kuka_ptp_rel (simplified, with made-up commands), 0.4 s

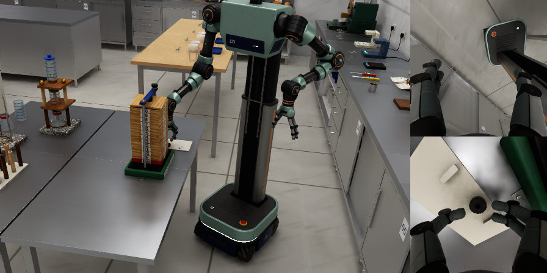R joints -2 8 72 8 -70 5, 374 -299 32, 0 0 -100, 99 -13 0, 42, tips 0 -30 130, 12 29 131, -12 29 130. L joints -59 23 137 12 -77 92, 124 281 207, 0 0 -100, -27 -96 0, 126, tips 0 75 145, 12 -74 147, -12 -74 147. Torso joints 891. Base. Camera 1858 1012 1085, -73 -52 -45, -60 80 4

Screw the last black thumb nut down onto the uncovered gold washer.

R: PTP_REL {A1 1.62, A2 -0.33, A3 -4.83, A4 -0.16, A5 3.18, A6 -0.59}
